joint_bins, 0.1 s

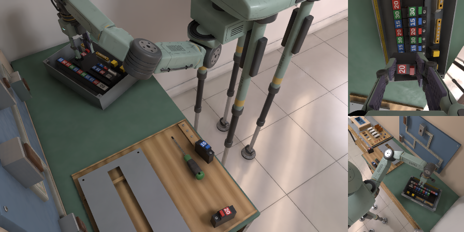R joints -22 117 75 95 61 102 -4, 626 -248 194, 0 1 -100, -97 -26 0, 39. Torso joints 560. Base. Camera 792 680 923, -32 -51 -80, -84 54 -1

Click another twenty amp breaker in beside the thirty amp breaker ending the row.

143 129 135 115 130 128 124 64 128 128 128 128
